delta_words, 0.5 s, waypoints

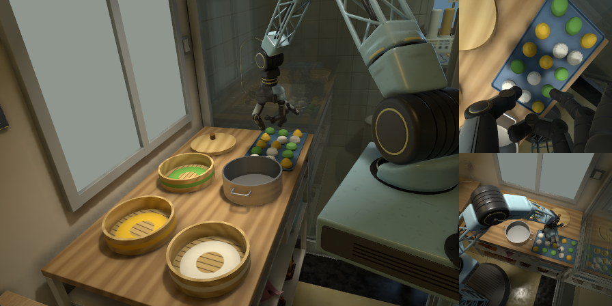R 132 502 1242, 1 99 11, 98 -4 20, 54, tips 0 -39 176, 30 127 155, 0 38 178, -30 -25 119. Camera 654, -4 45 89, 100 8 0

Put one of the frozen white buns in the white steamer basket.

R right 1 down 85 close 1t500500500i500502498m500500500r500500500
